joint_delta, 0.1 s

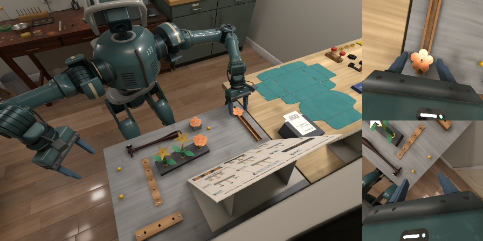R joints 147 86 -120 116 -72 92 -8, 378 -360 192, 27 23 -94, 65 -76 0, 74. L joints 77 74 -80 117 -106 68 29, 470 314 27, 40 -11 -91, -26 -97 0, 73. Torso joints 286. Base. Camera 749 -252 694, -49 36 -79, 62 78 -2

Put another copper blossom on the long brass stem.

L494498497496494492500500
